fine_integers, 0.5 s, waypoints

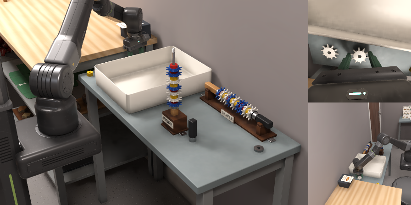R 600 403 29, 0 0 -100, -97 -24 0, 54. Base. Camera -380 -1478 979, 43 76 -49, 86 -51 -4
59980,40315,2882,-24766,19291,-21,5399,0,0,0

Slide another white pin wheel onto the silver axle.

58168,37222,13264,-24885,19213,-12,4411,4,3,-1
